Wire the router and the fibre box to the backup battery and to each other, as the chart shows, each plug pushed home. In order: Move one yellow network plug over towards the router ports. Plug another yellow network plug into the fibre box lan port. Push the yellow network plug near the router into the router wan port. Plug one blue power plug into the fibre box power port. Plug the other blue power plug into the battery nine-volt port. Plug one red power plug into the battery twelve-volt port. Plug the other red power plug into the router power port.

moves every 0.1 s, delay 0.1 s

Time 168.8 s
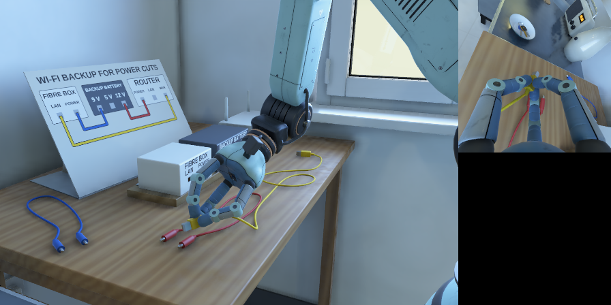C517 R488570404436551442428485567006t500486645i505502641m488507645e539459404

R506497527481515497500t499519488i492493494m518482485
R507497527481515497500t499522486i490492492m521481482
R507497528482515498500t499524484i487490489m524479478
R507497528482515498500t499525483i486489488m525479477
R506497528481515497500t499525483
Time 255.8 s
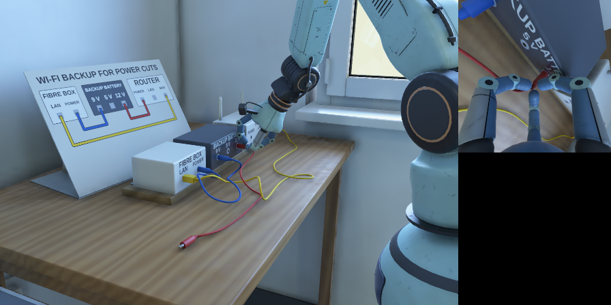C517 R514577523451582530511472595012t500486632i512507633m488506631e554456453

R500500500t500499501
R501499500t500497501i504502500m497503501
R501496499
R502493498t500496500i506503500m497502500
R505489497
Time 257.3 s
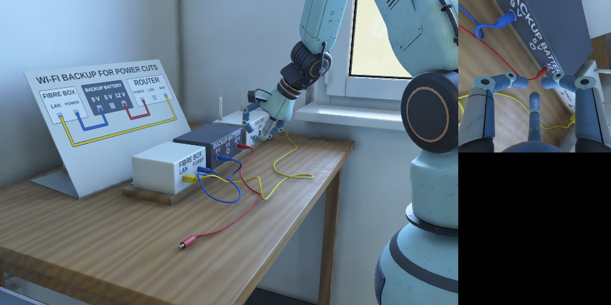C517 R518568515449582527505471596024t500480633i517510633m483510633e558449446

R490497451500481498500
R485499444500477498500
R482503442500475498500
R480506442499474498500
R479509441498473498500
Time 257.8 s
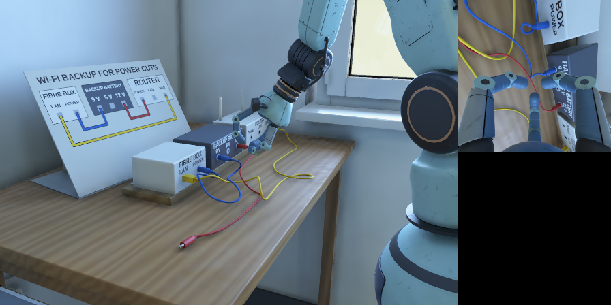C517 R511568486446584507467471590024t500480633i517510633m483510633e557444435

R479510440498473498500
R480510441499473499500
R481509441499472500500
R481507441499473500500
R480505440499473500500
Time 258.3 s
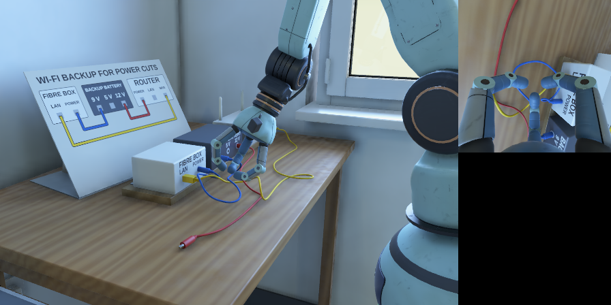C517 R500573453452585480427473562024t500480633i517510633m483510633e552444430

R480505440499472499500
R481505443500473499500
R483506451500476500500
R486506460499479500500
R490506472499485500500
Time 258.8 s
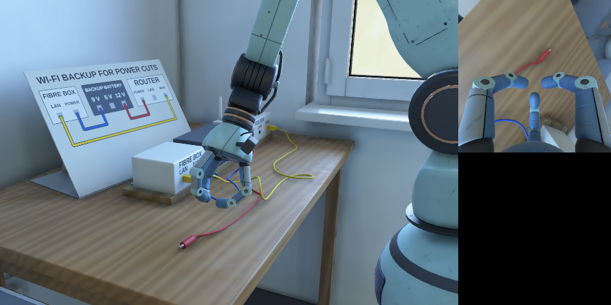C517 R490576421469586460405474518024t500480633i517510633m483510633e543446423

R493505483499490500500
R497503493499495500500
R499501498
hold
hold
R498504499
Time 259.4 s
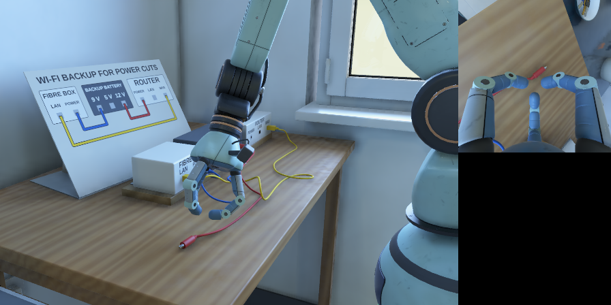C517 R488578416473586456404474510024t500480633i517510633m483510633e540447423

R497509498
R495515496
R494518494500501500500
R494517493
R495515494
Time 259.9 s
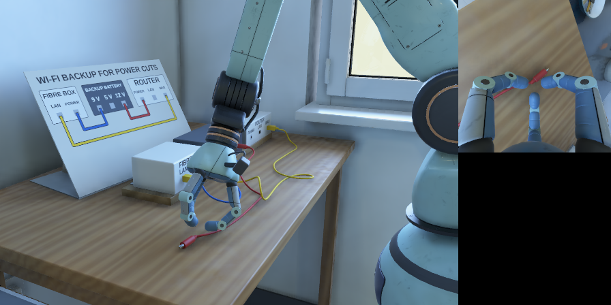C517 R486584415472586456404474510024t500480633i517510633m483510633e535451425

R496511496
R498506497
R498506497t500504501i495497500m503498501
hold
Rt500504501m503497501
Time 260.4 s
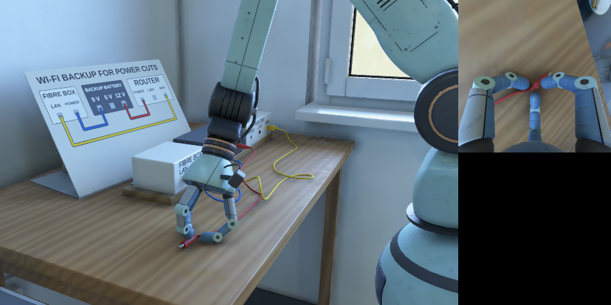C517 R485587413473586457404475510021t500482631i516510633m485510632e532453425

R498506499t500504501i495497500m503497501
Ri500500501m503497500
Rt500504500m504497500
Rt500504500m504497500
Rt500504500m499499500
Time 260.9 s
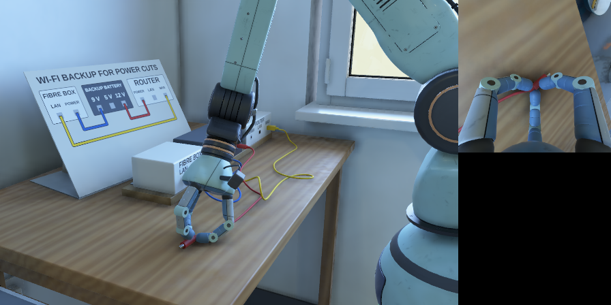C517 R485588413472586457404474510012t500488632i515508632m490507633e531454425

Rt500500501i500501501m500499500
Rt500503498i495498498m505496497
hold
hold
R499506498
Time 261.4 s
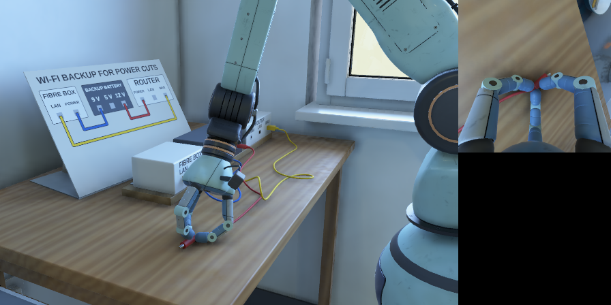C517 R485588413472586457404474511010t500490632i515508631m491507633e531454425

Rt500503498i495497498m505495496
Ri496498500m504495497
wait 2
R499503499
R499498499499500500500
R501490502499502500500
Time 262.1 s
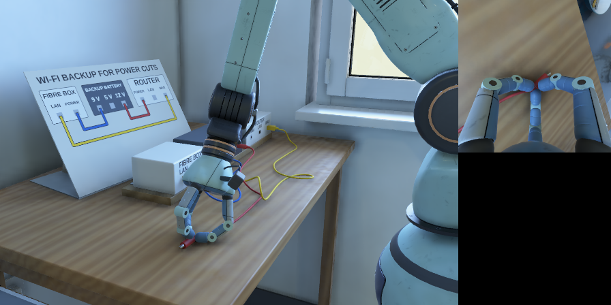C517 R485588413472586457404474511008t500490632i513507630m491507633e531453425

R503481508498504501500i498499499m505496496
R508474517497507501500t500504498i498499499m506495496
R512471526497510500500
R515472534497513500500t500505497i498499499m506495496
R517475540498515499500i497498499m507494495
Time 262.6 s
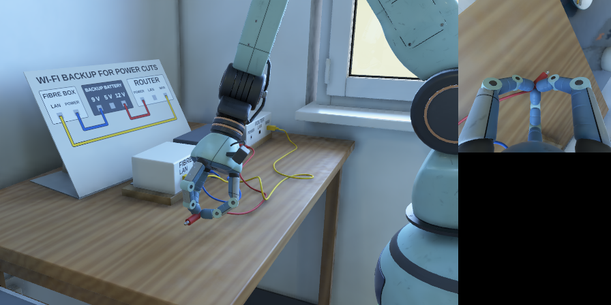C517 R488577420467584457406474522006t500490633i510506630m492506633e541447424

R519480544498516497500t500506496i497498498m507494494
R520484547498516497500t500507496i496498498m508493493
R520489548499515497500t500508495i496498498m509493493
R520492549499514496500m510492492
R521495550499514496500t500508494i496498498m511491491
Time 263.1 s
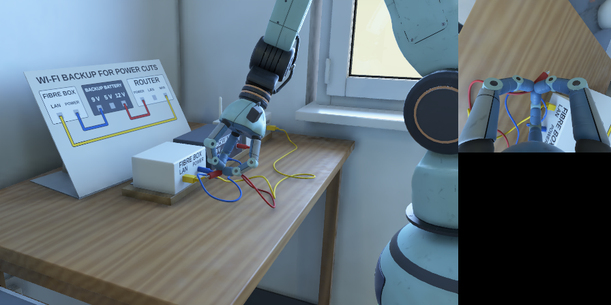C517 R498566444458584465416478549002t500491633i507504628m492507633e553442426

R521498550499514497500
R522501550499514498500t500509494i495497497m512490490
R522503549500514499500
R522504549501514499500t500511493i494496496m513489489
R522505549501515499500t500511492i493496495m514489487
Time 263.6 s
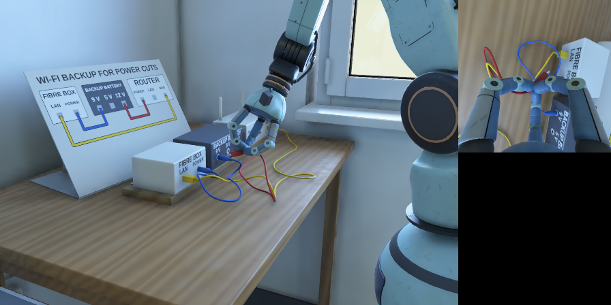C517 R510565472453585474431483570002t500491633i506504629m493507633e556445436

R523505548501516500500t500512492i492496494m515488487
R524504548502516500500t500512491i492495493m516488486
R525503548502517499500t500513491i491495493m517487485
R524502547503519498500t500513490i490494492m517486484
R523502548504521498500t500514489i490494491m518486483
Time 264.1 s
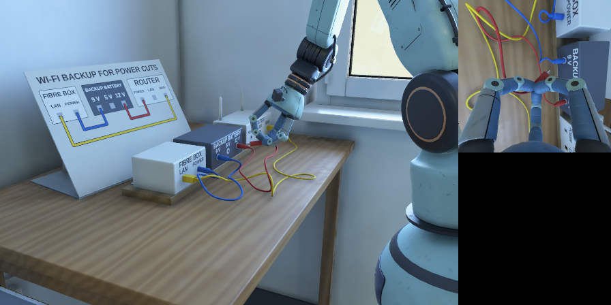C517 R523567499449585490454483587001t500492633i506504629m493508634e560449447

R521502548504521498500i489493490m519485482
R518505548504520499500
R514509548505519500500t500515488i488493489m519485480
R508514545505517501500t500516487i487492488m520485479
R502517539504514501500
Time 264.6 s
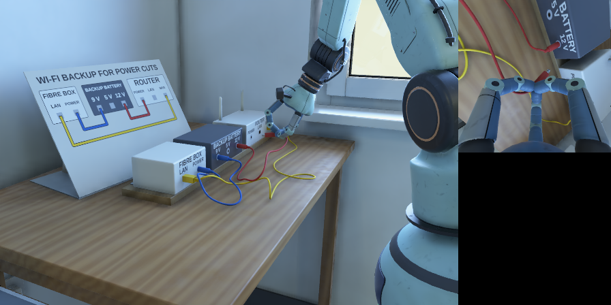C517 R534569526451586514489477597000t500492633i506504629m494508634e564454456

R497517530503510501500t500517487i486492487m521484478
R492514520503505501500t500517486i485491486m521483477
R491509512502503500500m522483477
R493504506t500517486
R496502502t500516487i486492488m520484479
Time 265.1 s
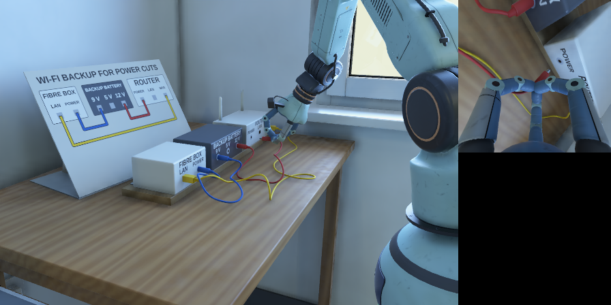C517 R532577541453584526505473596000t500493633i506504629m494508634e563462464

R498500500t500513490i490494492m517486484
hold
hold
R498500501501500501500
R495500503501501503500
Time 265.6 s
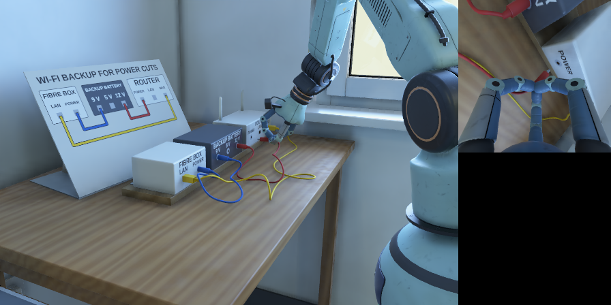C517 R531577541453584526505473596000t500493633i506504630m494508634e562462464

R493500503502502504500
R492500504502503504500
R493500503
R494500503
R495500503
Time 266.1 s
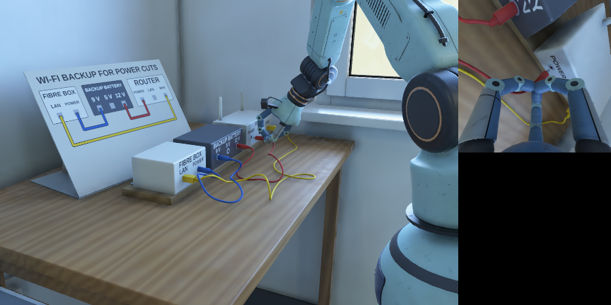C517 R527577543449581530510471595000t500493633i506504630m494508634e561463465

R495500502
R496500502
R496500502t500515488i488493489m519485481
Rt500516487i486492487m520484478
Rt500518485i484491485m522483476
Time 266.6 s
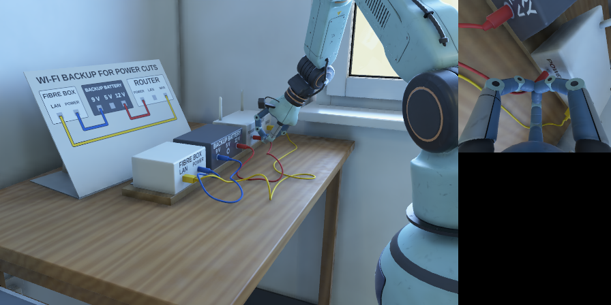C517 R526577544449581530510471595000t500493633i506504630m494508634e561464465

hold
hold
R491501504
R486501507
R489500505501500501500
R496500502
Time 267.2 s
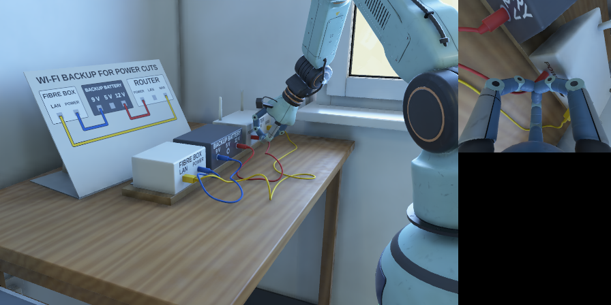C517 R524577545449581530510471595000t500493633i506503629m494508634e560465466

hold
R498500501
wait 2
R499500500
R501500499
hold
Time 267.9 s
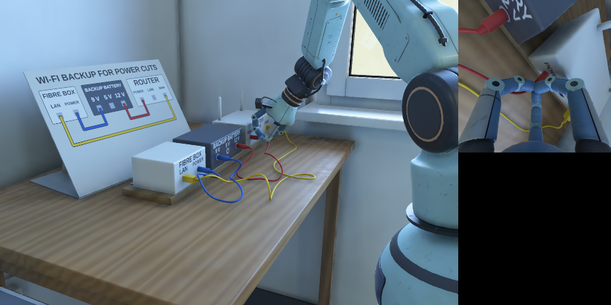C517 R524577545449580531510470595000t500493633i506504630m494508635e560464466

Rt500516487i486492487m521484478
Rt500513490i490494491m517486483
Rt500515488i488493489m519485480
Ri487492489m520485480
R500500500t500512491i490494492m516487485
R499500500t500503496i497498499m506493493
Rt500497499i503501502m498498497
Rt500496499i503502503m497498498
Ri504502503m497497498
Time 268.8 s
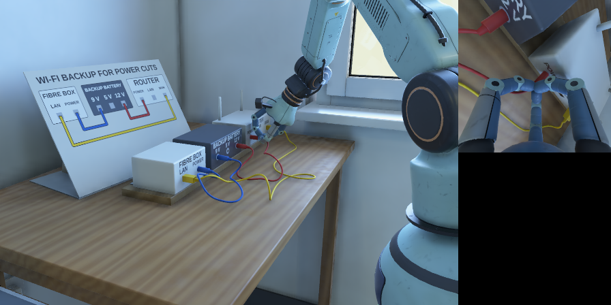C517 R524577545449580531510470595001t500491633i506503630m493508634e560464466

Rt500496499i506504503m496498498
Rt500496499i507504503m496499498
Rt500496500
Rt500499500i506503503m499500500
R501500501t500498501i504502501m498502501
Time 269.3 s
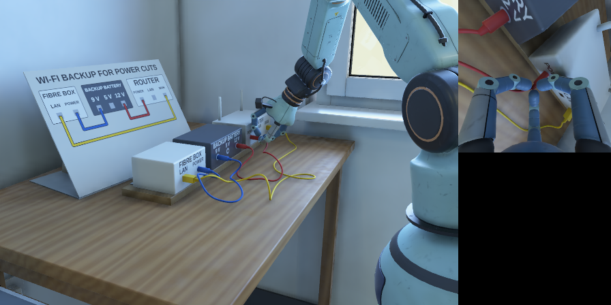C517 R524577545449580531510470595012t500486632i512507633m488506631e560464466

R501499500i502501500m499502501
R501498499t500497500i503502499m497503501
R503494498i501501499
R505489497t500496500i502502500m496502501
R507482496m497502500
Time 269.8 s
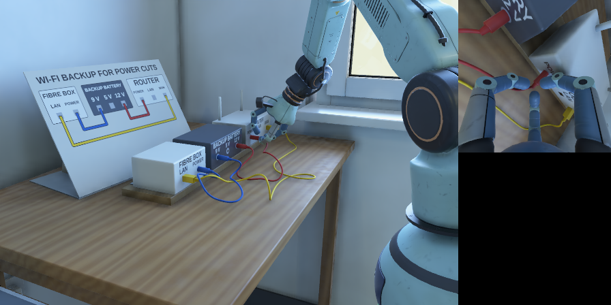C517 R525576544449580531510470595020t500483633i516509633m485509632e560463465

R508477495t500495500i504502500m496503500
R507476496m497502500
R504475498t500495500i504502500m496502500
R501475500i503502500m497502500
R500475501t500496500i504503500m496502500
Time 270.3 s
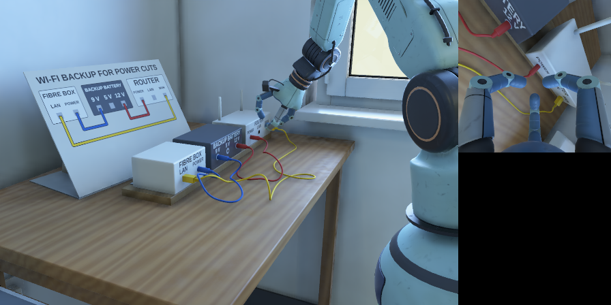C517 R528564542449580531510470595031t500476633i520511633m480512633e563456458

R500475500t500497500i504502500m496502500
R500476500t500496500i504502500m496502500
R500476500t500496500i504502500m496502500
R500475501t500496500i504502500m496502500
R500475501t500496502i504502502m496502502
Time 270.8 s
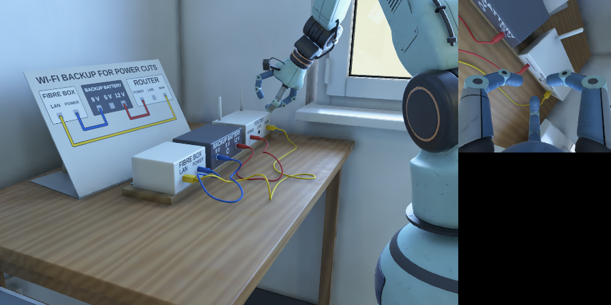C517 R528550542449580530510470595043t500471633i525515633m475515633e564451452

R500477500t500496503i504502503m496502503
R499483500
R499488500t500499501
R500494500
hold
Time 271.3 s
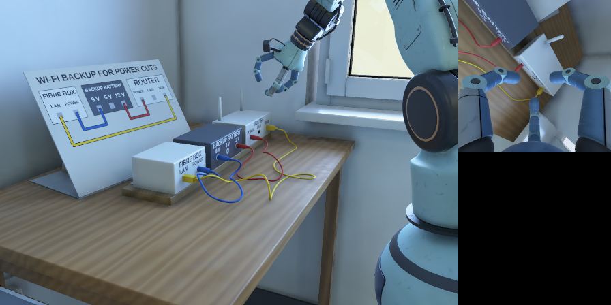C517 R528539542449580530510470595053t500466635i530517636m470517636e565448447

hold
hold
hold
hold
hold
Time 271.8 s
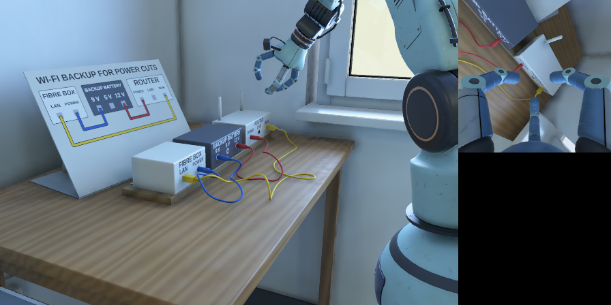C517 R528539542449580530510470595053t500466635i530517636m470517636e565448447

hold
hold
hold
hold
hold
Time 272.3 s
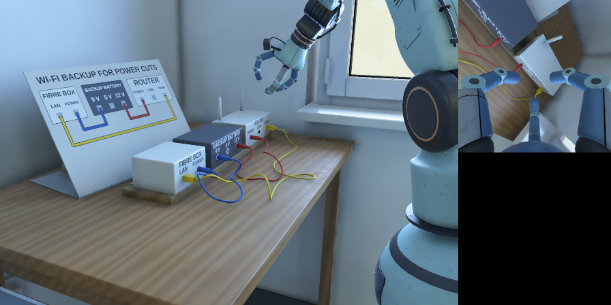C517 R528539542449580530510470595053t500466635i530517636m470517636e565448447

done
